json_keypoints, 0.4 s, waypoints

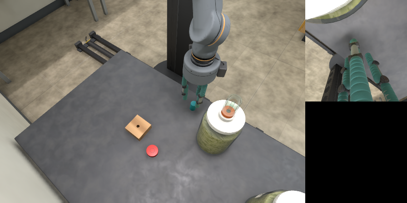R 410 347 79, 1 1 -100, 100 0 1, 45. Camera 772 501 675, -37 -37 -85, -64 77 -6
{"arm": {"points": [409.1, 345.8, 198.9, 377.7, 346.7, 78.6, 442.8, 346.4, 79.2]}}

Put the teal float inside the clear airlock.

{"arm": {"points": [406.0, 350.5, 165.7, 374.6, 351.2, 45.4, 439.7, 351.0, 46.0]}}
